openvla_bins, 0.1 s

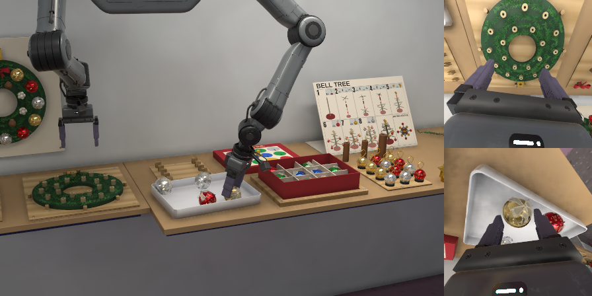R 30 132 2020, -26 87 42, -42 28 -86, 64. L -461 -17 2053, 0 95 32, -98 5 -17, 94. Base. Camera 818, 0 -95 -32

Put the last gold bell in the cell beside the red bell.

128 128 128 128 128 128 115 128 128 128 128 128 128 255 128 128 128
